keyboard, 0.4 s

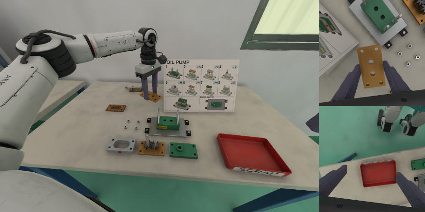R 370 156 112, -1 100 0, -92 -1 40, 128. L -46 305 483, 0 100 1, -59 1 -81, 58. Base. Head 24 38. Camera 429, 0 62 78, 100 0 0

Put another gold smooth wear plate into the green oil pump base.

L> d55 r22 s73 q19 x10
